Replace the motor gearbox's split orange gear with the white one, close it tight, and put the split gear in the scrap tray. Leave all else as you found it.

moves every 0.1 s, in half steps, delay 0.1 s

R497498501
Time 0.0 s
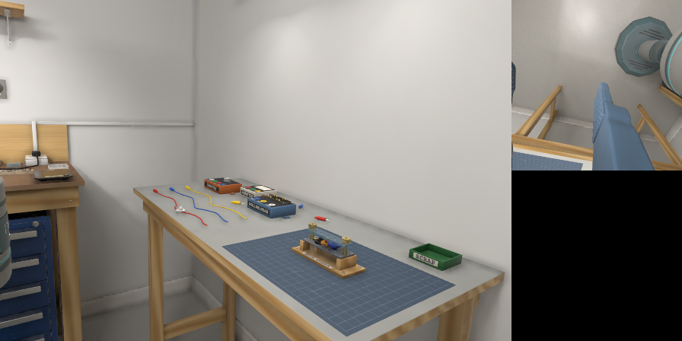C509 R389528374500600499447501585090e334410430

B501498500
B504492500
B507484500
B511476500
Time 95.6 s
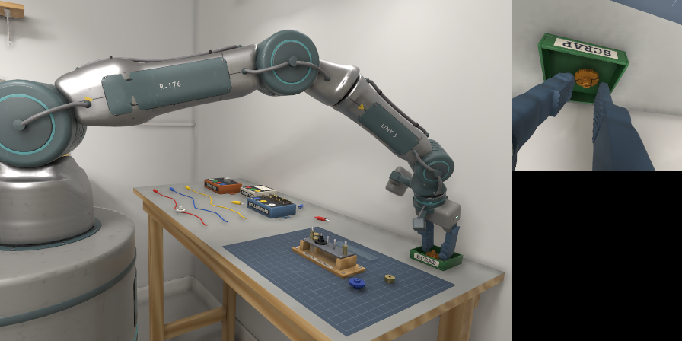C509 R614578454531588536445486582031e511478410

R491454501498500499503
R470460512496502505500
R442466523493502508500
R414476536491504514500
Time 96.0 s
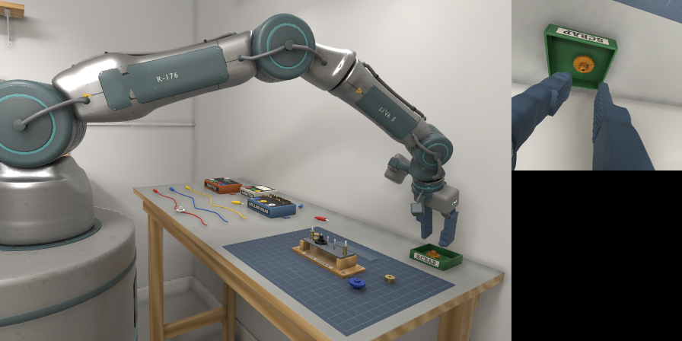C509 R613570455530589535445486583034e509472410

R394480544489506517500
R384488546489508519500
R384490546489508519500
R384492546489508517500
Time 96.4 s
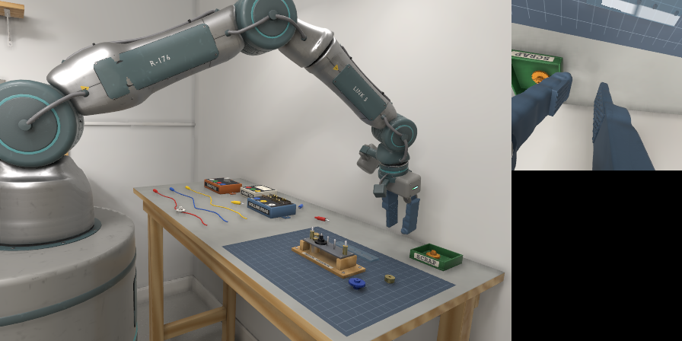C509 R591566464521594527451486586034e501459417

R384494548491508518500
R384496548492508516500
R386496547494508515500
R386496547495508513500
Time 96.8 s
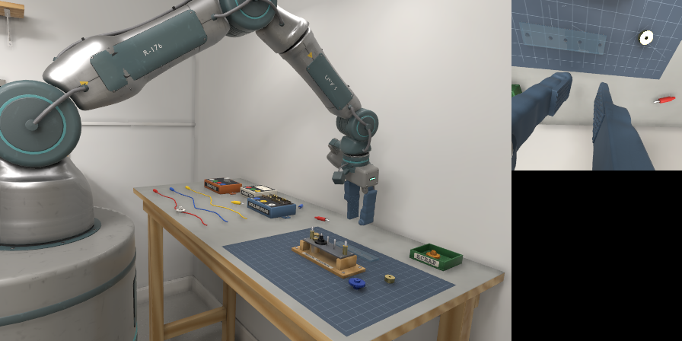C509 R568566474512597520458487590034e492450424

R386496547496508511500
R387496550496508509500
R388496548497508507500
R388498548498508506500
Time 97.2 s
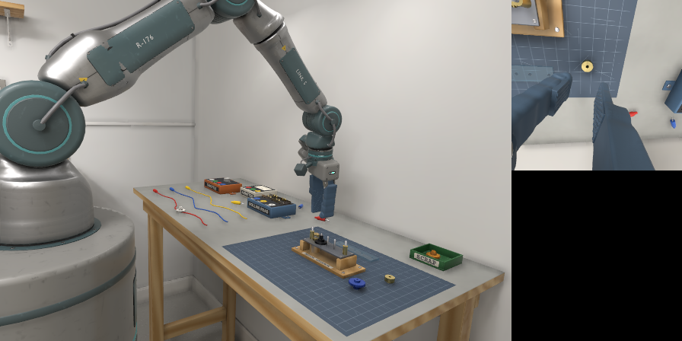C509 R546566484507598517465486593034e482442430

R389498546499510504500
R389498546499510502500
R391498547500510500500
R391500547501510498500
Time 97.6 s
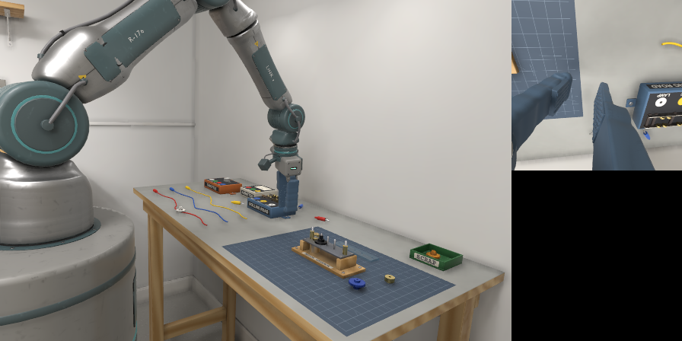C509 R524566494506599516471487595034e471437436

R393500547502512494500
R393500547503512493500
R393500547504512491500
R393502545504512489500
